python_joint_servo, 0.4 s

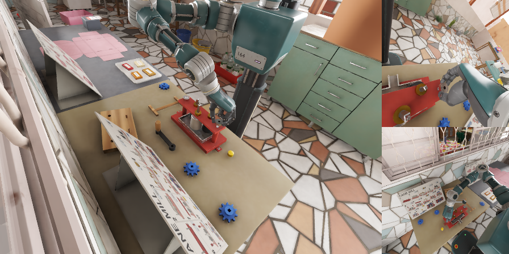R joints 95 30 -106 118 112 -45 -53, 342 77 135, 9 7 -99, -57 82 1, 20, tips 15 28 124, 24 62 126, 6 64 125, -10 43 56, -22 42 51. Torso joints 711. Base. Camera 821 295 592, -58 -41 -71, -67 74 11
arm.servo_j([1.651, 0.528, -1.856, 2.062, 1.952, -0.778, -0.916])
arm.gripper.move(0.020)
arm.move_thumb(0.015, 0.028, 0.124)
arm.move_index(0.024, 0.062, 0.126)
arm.move_middle(0.006, 0.064, 0.125)
arm.move_ring(-0.010, 0.043, 0.056)
arm.move_little(-0.022, 0.042, 0.051)
torso.move(0.711)
base.move(0.000, 0.000, 0.000)

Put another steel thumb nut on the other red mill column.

arm.servo_j([1.661, 0.516, -1.870, 2.055, 1.960, -0.765, -0.920])
arm.gripper.move(0.005)
arm.move_thumb(0.017, 0.046, 0.118)
arm.move_index(0.022, 0.052, 0.123)
arm.move_middle(0.006, 0.055, 0.121)
arm.move_ring(-0.010, 0.042, 0.056)
arm.move_little(-0.021, 0.041, 0.051)
